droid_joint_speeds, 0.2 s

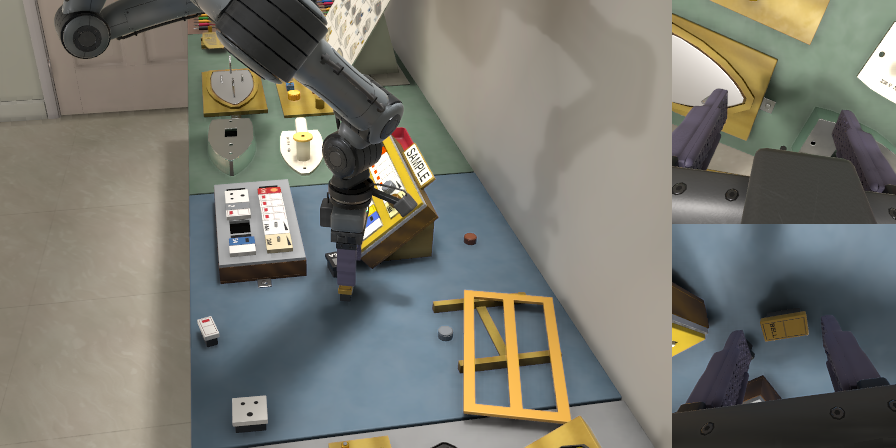R joints 66 64 -112 107 -51 -21 -32, 330 -357 62, -1 0 -100, -37 -93 0, 62. L joints -25 1 14 131 0 -100 -5, 292 356 151, 10 14 -99, 14 -98 -12, 94. Torso joints 559. Base. Camera 80 -1340 789, 19 82 -54, 97 -23 0

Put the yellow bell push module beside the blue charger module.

[-0.01, 0.01, 0.00, -0.01, 0.02, 0.02, 0.01, 0.34, 0.00, 0.00, 0.00, 0.00, 0.00, 0.00, 0.00, 0.00, 0.000, 0.000, 0.000, 0.00]
